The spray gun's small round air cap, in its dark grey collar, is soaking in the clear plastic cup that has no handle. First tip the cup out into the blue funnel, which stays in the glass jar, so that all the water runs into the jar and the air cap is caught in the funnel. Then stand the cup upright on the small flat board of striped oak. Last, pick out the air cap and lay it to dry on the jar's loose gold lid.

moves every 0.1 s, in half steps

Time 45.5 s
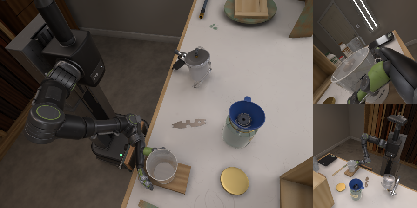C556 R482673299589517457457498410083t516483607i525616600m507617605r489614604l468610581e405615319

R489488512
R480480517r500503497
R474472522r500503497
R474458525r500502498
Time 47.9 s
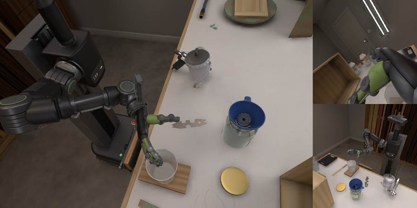C556 R496626306592516465466492406083t516482607i525616600m507617605r489617600l467610580e393604323

R584468493478470508500
R594466498475466511500e535476520
R602464507469462513500
R602466517465458517500
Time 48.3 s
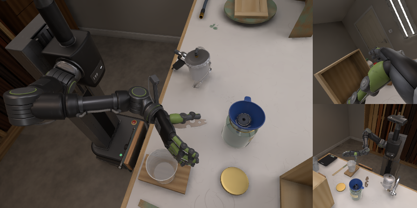C556 R515619306597518485490473404083t516482607i525616600m507617605r489617600l467610580e401600326

R602472526462454523500
R600480535458452528500
R592490545455454534500
R584500554452454536500
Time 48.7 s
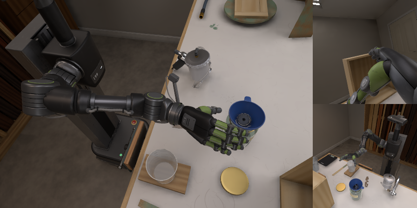C556 R536616313593537509528449419083t516482607i525616600m507617605r489617600l467610580e412598332

R574512558452456539500
R561524558454458542500
R547532554456462544500
R533536551456464544500
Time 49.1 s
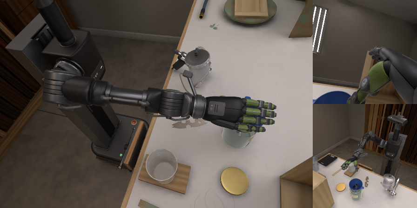C556 R550622325572566518566441453083t516482607i525616600m507617605r489617600l467610580e424599339

R521538545459468541500
R510538539463474540500
R503534531468478536500e536518527
R499528527472482532500e531520521
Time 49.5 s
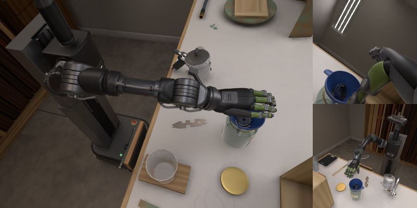C556 R552631332547588509588455484083t516482607i525616600m507617605r489617600l467610580e432602346

R494524521478486527500
R493518517484490522500
R492510512488494516500
R494506508492496509500
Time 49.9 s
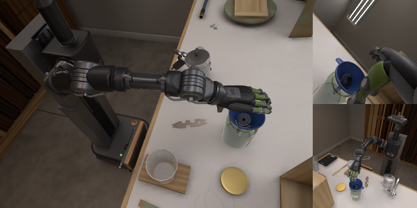C556 R551635335532595501595468495083t516482607i525616600m507617605r489617600l467610580e437604350

R497500505495498504500
hold
hold
hold
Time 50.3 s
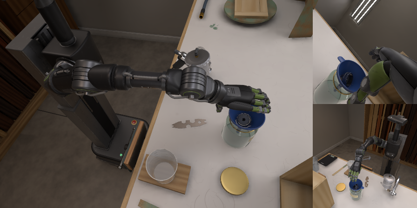C556 R551636336529596499596471497083t516482607i525616600m507617605r489617600l467610580e437604350

Rt500501500i499499501m500498501
Rt500504502i497495504m499483503r499489505l500498502
Rt500510505i494489507m498448493r498458505l501480512
Rt500513505i494487507m499442475r499434481l504448508
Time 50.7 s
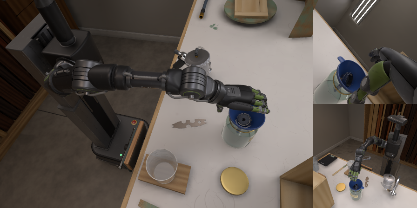C556 R551636336529596499596471497083t516486609i522611604m505594607r488601606l468605585e437604350

Rt500512504i495489505m501456464r500445460l506439483
Rl505457467
Ri499497501l502484470
Rm500499496l501498489
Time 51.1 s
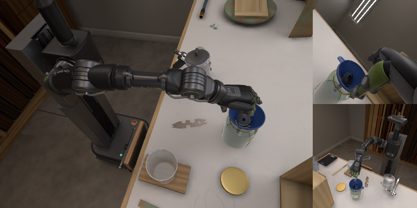C556 R551636336529596499596471497061t516498613i517600609m506550572r488546568l474544563e437604350

Rt500503500i500499500m500500498r500500496l501500495
R500500503t500508500i500494502
R500502503499496498500t500513500i500490503
R503504503496494495500t500513500
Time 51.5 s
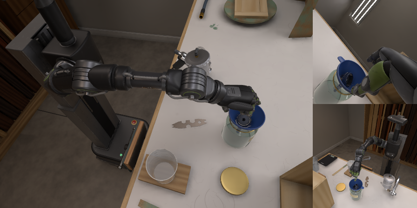C556 R551636336530596499595470498051t516506613i517595611m506550571r488546564l474544558e437605350

R504508502493492495500t500512500i500491502
R504508502492492494500t500511500i500489501
R504508502493492492500t500510500i500489501
R504508502493490492500t500508500i500490501
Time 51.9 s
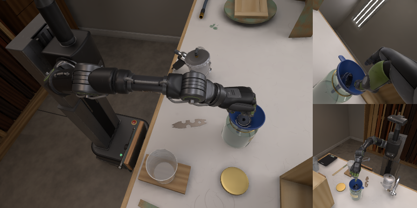C556 R552638335534594496594466505030t516519613i517582613m506550570r488546564l474544558e437606348

R504510502492490494500t500507500
R506508500492490494500t500508500i500494500
R504508502492490494500t500501500i499500500
R504510502493490492500t501505499i501494500m500500499r500500499l500500499
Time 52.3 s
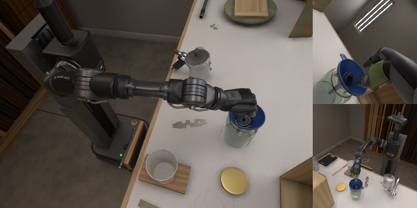C556 R554640335539592494592463514019t516527613i517575613m506550570r488546564l474544558e437608346

R504510502493490492500t500502500i500499500m501500500r501500500l499500500
R504510502492490494500t500503500i501496500
R507508502492492494500t500504499i501495499
R506508500493492492500t500499500i500499500m500500501
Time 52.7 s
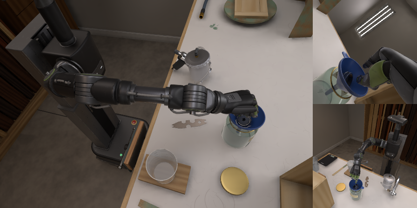C556 R555642335543590492589459522014t516530613i518570613m507550570r489546563l474544558e437611344

R504508502493490492500t500500501i499500500r499500500l501500500
R504508502493490492500t500500501i500502500
R506508500492490494500t500501500i500501500
R504510502492492494500
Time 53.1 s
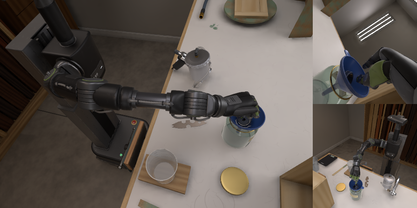C556 R557645334549587491584456531013t516530614i518570613m507550571r488546563l474544558e438614342

R504512502493492492500
R503516503496494495500
R501520502497496497500
R504522505
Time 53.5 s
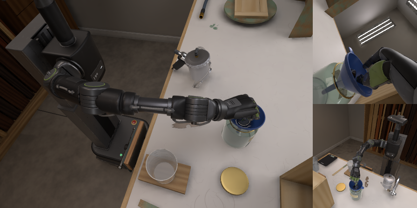C556 R558648334552585490581455536013t517531613i518570613m507550571r488546563l474544558e438618341

R505522506
R506522510
R506520510
R506516510
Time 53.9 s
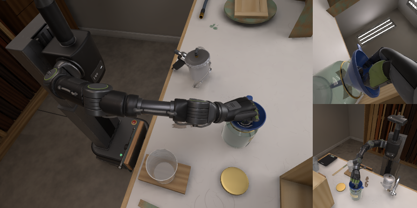C556 R559653335552585490581454536013t516531613i518570613m507550571r488546563l474544558e440621341

R505510506
R502508506
hold
Rt500499500
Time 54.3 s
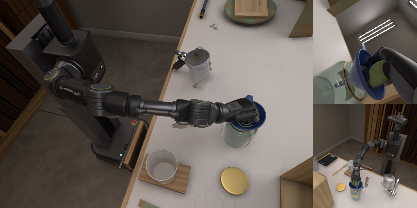C556 R560655336552585490581454536013t516531613i518571613m507550571r488546563l474544558e441622342

Ri500502500
Rt501507498i501496499m500500499
Rt501515495i501488498m500499497r500500498l500500498
Rt502516495i502486498
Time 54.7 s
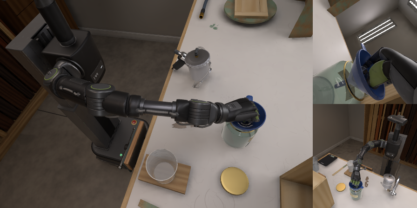C556 R560655336552585490581454536009t516534612i519569613m507550571r488546563l474544558e441622342

Rt501508498i501492499m500500497r500500498l501500498
Rt501505499i501493499m500500497r500500498l501500498
Rt500504500r500500498
Rt500500501i500497499m500500497r500500498l500500498
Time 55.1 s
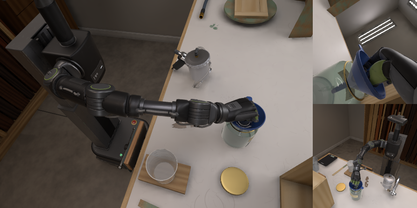C556 R560655336552585490581454536000t517543610i519564612m507550566r488546560l475544555e441622342

Rr500500498l500500498
Rt500501500m500500497r500500498
Rt500501500i500498500r500500498
Rr500501499l500501499
